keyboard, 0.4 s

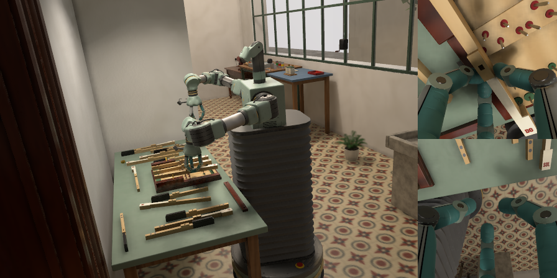R -145 550 2087, 0 100 0, 46 0 89, 32, tips 0 -24 147, 20 12 147, -21 12 146. L -165 700 1639, -9 100 1, -25 -3 97, 6, tips 0 16 145, 5 -7 143, -5 -7 142. Base. Camera 771, -4 31 95, 99 12 0

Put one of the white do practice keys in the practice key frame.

L> f11 z11
